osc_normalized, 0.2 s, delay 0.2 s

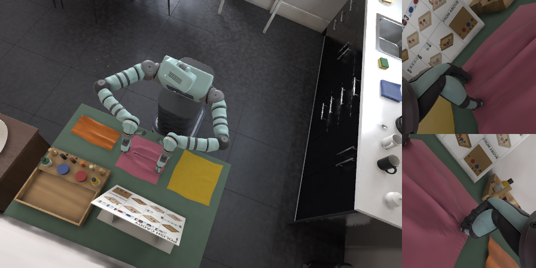R 662 -125 811, 2 0 -100, 100 0 2, 0, tips 12 27 103, 17 31 101, 4 31 102. L 662 86 813, 2 0 -100, -100 -1 -2, 51, tips 13 -8 104, 18 -72 105, 3 -72 105. Base. Camera 1072 216 2214, -45 1 -89, -35 92 19

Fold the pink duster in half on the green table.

[0.000, 0.000, 0.000, 0.000, 0.000, 0.000, 1.00, 0.000, 0.000, 0.000, 0.000, 0.000, 0.000, 0.000, 0.000, 0.000, -0.001, 0.000, 0.027, 0.000, 0.000, 0.000, -0.68, 0.000, 0.020, -0.005, 0.000, -0.006, 0.000, 0.000, -0.006, 0.000, 0.000, 0.000, 0.000]
